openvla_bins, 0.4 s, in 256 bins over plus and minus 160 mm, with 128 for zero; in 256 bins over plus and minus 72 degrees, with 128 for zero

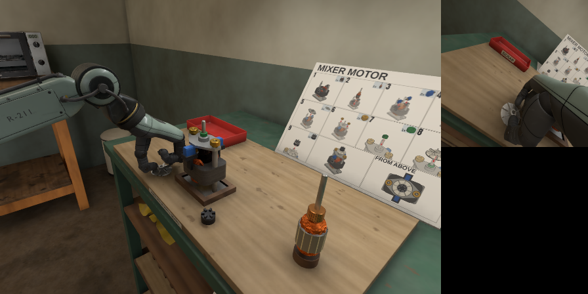R -147 54 627, -2 90 43, 79 -25 56, 14, tips 22 33 129, 23 80 130, 8 52 90, -14 48 80. Camera 350, 2 -90 -43

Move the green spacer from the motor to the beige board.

131 95 111 128 128 128 30 128 128 128 128 128 128 128 128 128 128 128 128
